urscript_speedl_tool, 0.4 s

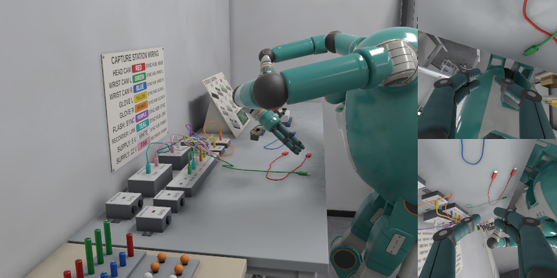R 234 271 1774, -7 67 -74, 92 -25 -30, 23, tips 0 -21 145, 12 19 147, -12 19 147. L 262 359 1317, 68 67 -30, 17 26 95, 24, tips 0 21 146, 12 -20 147, -12 -20 147. Base. Camera 1275, -1 24 97, 100 3 0

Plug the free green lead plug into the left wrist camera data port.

speedl(in_tool([0.000, 0.000, 0.000, 0.00, 0.00, 0.00]), a=5) # right
rq_move(209) # right
set_thumb([0.000, 0.000, 0.000]) # right
set_index([0.000, 0.000, 0.000]) # right
set_middle([0.000, 0.000, 0.000]) # right
speedl(in_tool([0.000, 0.000, 0.000, 0.00, 0.00, 0.00]), a=5) # left
rq_move(206) # left
set_thumb([0.000, 0.000, 0.000]) # left
set_index([0.000, 0.000, 0.000]) # left
set_middle([0.000, 0.000, 0.000]) # left
set_base([0.000, -0.121, -0.004])
